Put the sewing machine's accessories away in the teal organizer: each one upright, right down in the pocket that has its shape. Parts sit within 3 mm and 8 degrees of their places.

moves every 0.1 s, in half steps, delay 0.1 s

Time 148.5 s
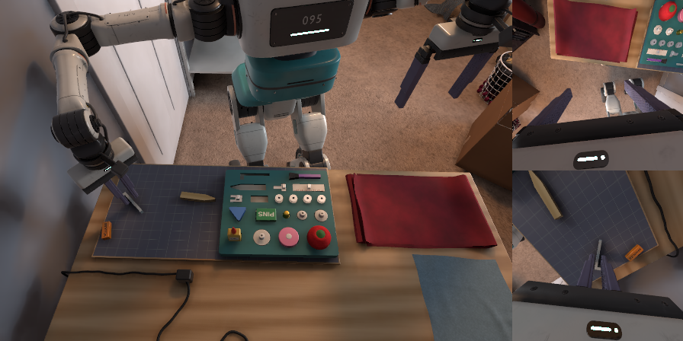C556 R417665346500600500431500427016e394594417 L598613383500600500403500477128e651564433

R502500499500500500500
hold
hold
R500508500
R501516502
R501518502
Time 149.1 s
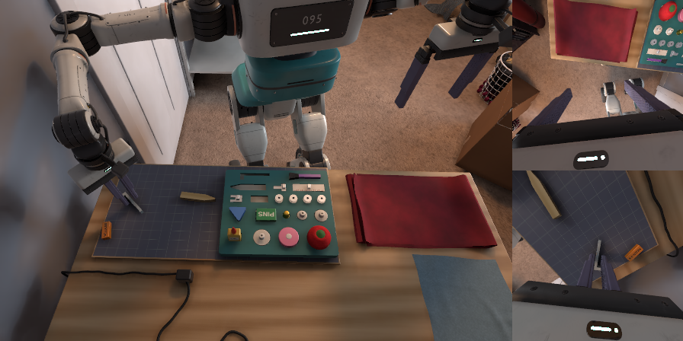C556 R417666346500600500431500427016e394594417 L598613383500600500403500477128e651564433

R500516500
hold
hold
R500500500500502500484
hold
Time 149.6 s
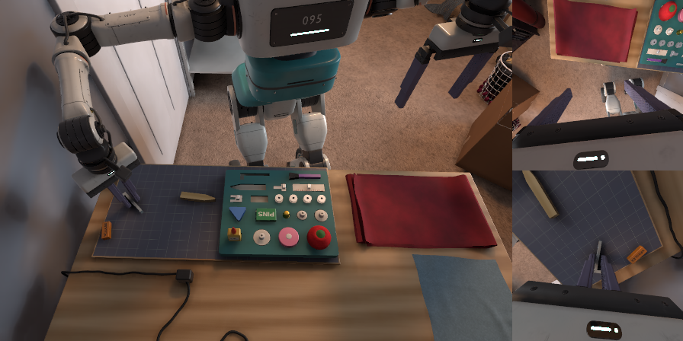C556 R417669346500600500431500427016e394594417 L598613383500600500403500477128e651564433

R500500500500500500500
hold
hold
hold
R503478501
R510456503500498500500
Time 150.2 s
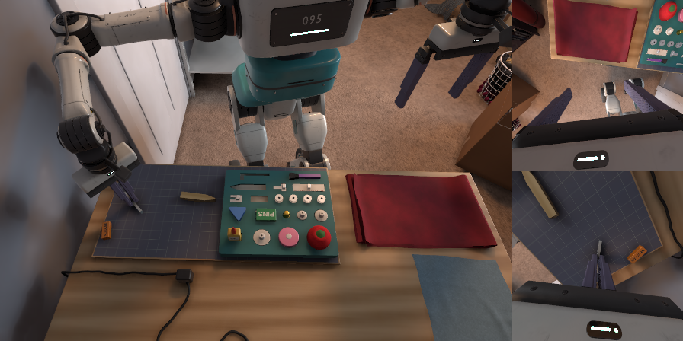C556 R417669346500600500431500428005e394594417 L598613383500600500403500477128e651564433

R539448510500490500500
R574452517500480500500
R607468523500472500500
R629484529502466499500
R637496533502464499500e520498442
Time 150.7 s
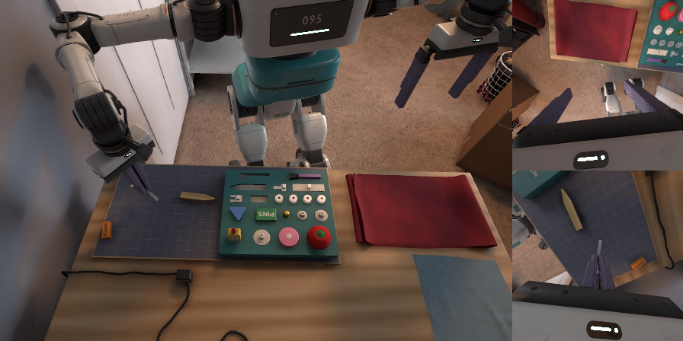C556 R432657349499600499442499419005e395593415 L598613383500600500403500477128e651564433

R637500535502464499500e528494430 Le501504497
R639500534501464497500e538494419
R638500532501464497500e552498410
R639500534501464497500e565496404
R634502532501464497500e581498402
